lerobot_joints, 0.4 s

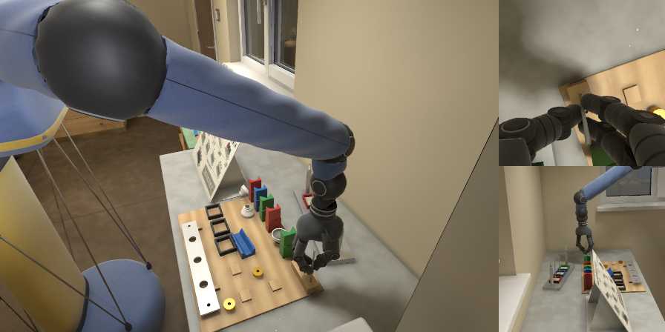R joints 89 55 -121 76 -63 6 -44, 764 -610 841, -7 -2 -100, -92 39 5, 0, tips 0 -9 176, 15 8 178, -15 7 177. Torso joints 840. Base. Camera 462 -1011 1471, 27 79 -54, 94 -34 -4
{"j1.pos": 88.6, "j2.pos": 54.8, "j3.pos": -120.5, "j4.pos": 76.2, "j5.pos": -62.8, "j6.pos": 6.3, "j7.pos": -44.0, "grip.pos": 0, "thumb_x.pos": 0.0, "thumb_y.pos": -9.5, "thumb_z.pos": 176.0, "index_x.pos": 15.2, "index_y.pos": 7.7, "index_z.pos": 178.2, "middle_x.pos": -15.2, "middle_y.pos": 6.6, "middle_z.pos": 177.3, "t1.pos": 840.2, "forward.pos": 0.0, "left.pos": 0.0, "turn_left.pos": 0.0}

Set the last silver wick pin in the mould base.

{"j1.pos": 88.2, "j2.pos": 54.7, "j3.pos": -120.5, "j4.pos": 75.9, "j5.pos": -62.5, "j6.pos": 6.4, "j7.pos": -44.1, "grip.pos": 0, "thumb_x.pos": 0.0, "thumb_y.pos": -6.4, "thumb_z.pos": 174.8, "index_x.pos": 15.2, "index_y.pos": 3.6, "index_z.pos": 176.5, "middle_x.pos": -15.2, "middle_y.pos": 6.1, "middle_z.pos": 177.1, "t1.pos": 844.8, "forward.pos": 0.0, "left.pos": 0.0, "turn_left.pos": 0.0}
